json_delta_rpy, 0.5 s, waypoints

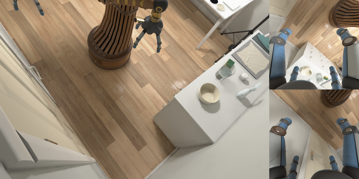R 721 80 1291, 0 0 -100, 0 100 0, 195, tips 0 -110 179, 109 0 179, 0 109 179, -109 0 179. L 269 714 1305, 0 0 -100, 0 -100 0, 195, tips 0 110 179, 110 0 179, 0 -110 179, -110 0 179. Camera 927 1149 2245, -35 -20 -92, -77 62 16

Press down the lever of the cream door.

{"right": {"position": {"x": 22.1, "y": -11.3, "z": -17.5}, "rotation": {"roll": 0.1, "pitch": -8.0, "yaw": 0.1}, "grip": 0.84, "thumb": {"thumb_x": 0.0, "thumb_y": 16.7, "thumb_z": 0.2}, "index": {"index_x": -21.2, "index_y": 0.0, "index_z": 0.3}, "middle": {"middle_x": 0.0, "middle_y": -21.2, "middle_z": 0.3}, "ring": {"ring_x": 21.2, "ring_y": 0.0, "ring_z": 0.3}}, "left": {"position": {"x": 51.1, "y": -24.7, "z": -22.0}, "rotation": {"roll": 0.5, "pitch": -3.8, "yaw": 0.0}, "grip": 0.84, "thumb": {"thumb_x": 0.0, "thumb_y": -16.8, "thumb_z": 0.2}, "index": {"index_x": -22.1, "index_y": 0.0, "index_z": 0.3}, "middle": {"middle_x": 0.0, "middle_y": 22.0, "middle_z": 0.3}, "ring": {"ring_x": 22.0, "ring_y": 0.0, "ring_z": 0.3}}}
